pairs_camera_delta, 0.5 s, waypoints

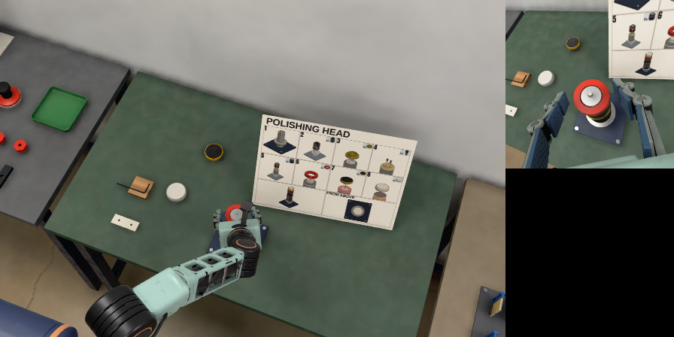R -42 120 1544, -8 -26 96, 99 -9 6, 75. Base. Camera 1614, 0 -48 -88

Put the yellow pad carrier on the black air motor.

position x=-20 y=-75 z=+17 rotation rx=+1.0 ry=-0.4 rz=-0.8 grip=+5
